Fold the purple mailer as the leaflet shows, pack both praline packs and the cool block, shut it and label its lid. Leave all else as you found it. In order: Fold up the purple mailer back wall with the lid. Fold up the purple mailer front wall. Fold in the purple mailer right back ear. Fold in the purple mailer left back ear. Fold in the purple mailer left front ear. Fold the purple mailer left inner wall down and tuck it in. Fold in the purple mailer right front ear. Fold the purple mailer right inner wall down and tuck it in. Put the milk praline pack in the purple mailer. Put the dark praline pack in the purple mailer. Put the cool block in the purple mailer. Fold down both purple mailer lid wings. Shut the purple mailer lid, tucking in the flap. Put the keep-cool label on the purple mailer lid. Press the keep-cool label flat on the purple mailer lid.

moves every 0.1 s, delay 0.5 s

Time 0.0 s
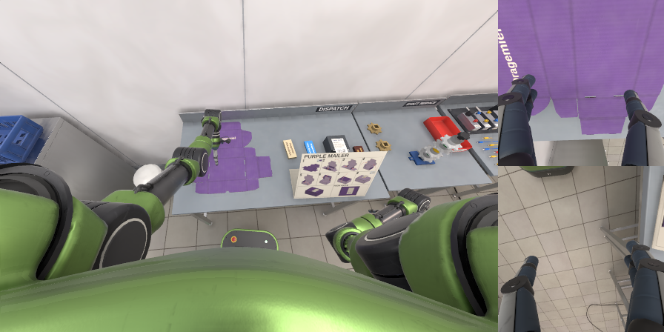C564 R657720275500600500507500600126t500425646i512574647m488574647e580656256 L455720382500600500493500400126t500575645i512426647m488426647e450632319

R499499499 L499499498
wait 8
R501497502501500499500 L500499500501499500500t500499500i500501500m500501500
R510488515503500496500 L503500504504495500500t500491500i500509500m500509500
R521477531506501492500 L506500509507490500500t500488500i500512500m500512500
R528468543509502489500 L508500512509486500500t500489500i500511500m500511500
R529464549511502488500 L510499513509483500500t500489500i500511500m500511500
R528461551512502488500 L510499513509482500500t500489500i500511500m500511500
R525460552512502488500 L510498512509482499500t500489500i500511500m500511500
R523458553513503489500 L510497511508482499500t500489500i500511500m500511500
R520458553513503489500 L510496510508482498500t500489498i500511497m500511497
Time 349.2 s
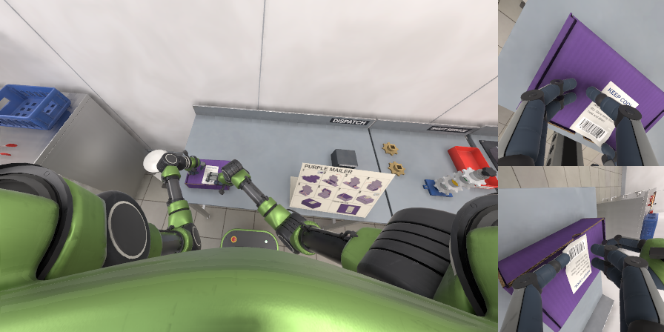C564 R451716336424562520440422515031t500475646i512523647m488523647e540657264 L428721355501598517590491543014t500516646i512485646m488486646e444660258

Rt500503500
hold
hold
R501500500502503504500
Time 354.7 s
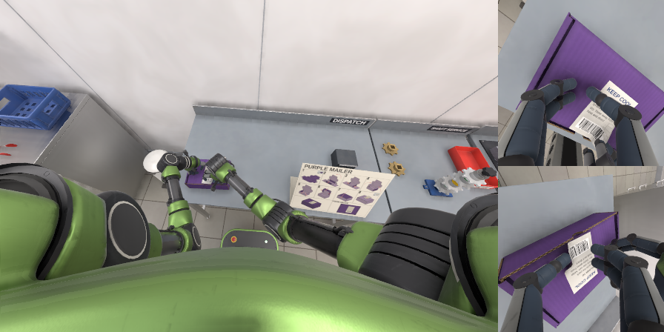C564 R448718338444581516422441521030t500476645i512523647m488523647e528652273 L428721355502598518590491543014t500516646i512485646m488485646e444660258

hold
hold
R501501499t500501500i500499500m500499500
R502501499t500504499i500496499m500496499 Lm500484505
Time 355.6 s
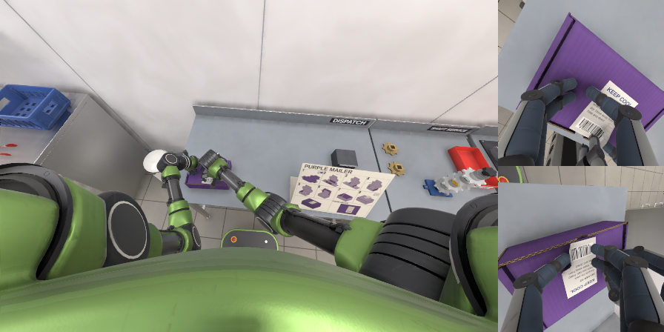C564 R447719338451587506414450511029t500476645i512522647m488522647e521647278 L428721355502598517590491543014t500516646i512485646m488485646e444660258

R503501499t500503501i500497501m500497501 L501506498
R504502499t500503500i500496500m500496500 L501507498
Rt500504500i500495500m500495500 L501509498
R503502499t500504500i500495500m500495500
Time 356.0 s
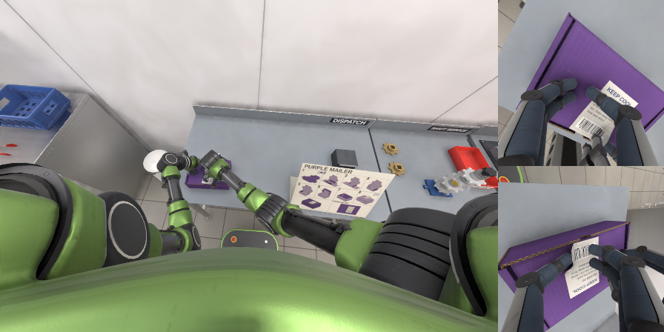C564 R448720338451587506414450511021t500480645i512519646m488519646e521648278 L428721355502598517590491543014t500516646i512485646m488485646e444660258

R503502499t500504500i500495500m500495500
Rt500504500i500495500m500495500
Rt500504500i500495500m500495500 Lm500483506
R501500500t500504500i500495500m500495500 L501509498
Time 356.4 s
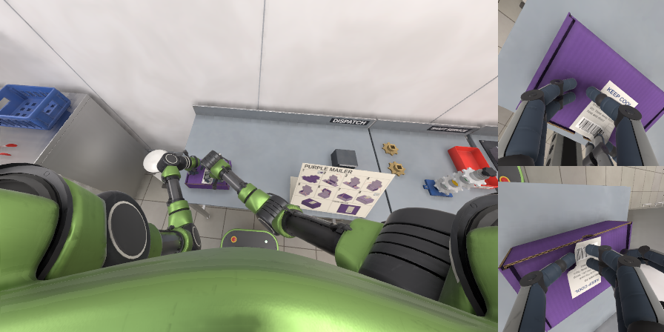C564 R449720338451587506414450511013t500484645i512514647m488514647e522648278 L428721355502598518590491543014t500516646i512485646m488485646e444660258

Rt500504500
R501499501496500500500t500502500i500499500m500499500
R500498502492500501500t500503498i500497498m500497498
R500498504487500502500t500506497i500494497m500495497 Lm500482506
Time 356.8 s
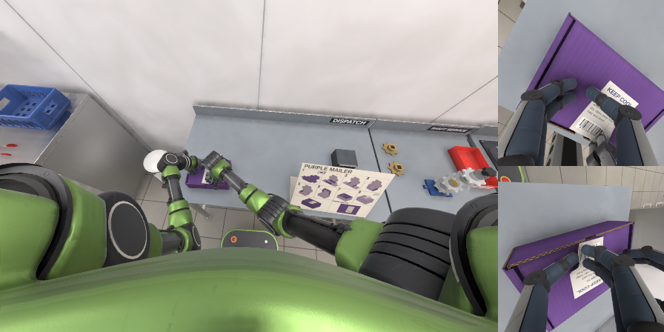C564 R450721338451587506414450511002t500489645i512508647m488508647e523648278 L428722355501598517590491543014t500516646i512485646m488485646e444660258

R501497505485500504500t500508496i500493497m500493497
R502496505483500506500
R503495506483501507500
R503495506482501508500 Lm500481506
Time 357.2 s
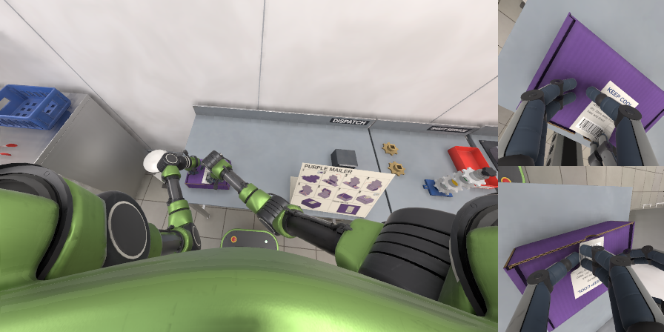C564 R450721338450587505414450511000t500491646i512507647m488506647e523648278 L428721355501598517590491543014t500516646i512485646m488486646e444660259

R504494506482502508500
R503493506483502509500
R504493505485503510500
R504493505486504510500 Lm500480506
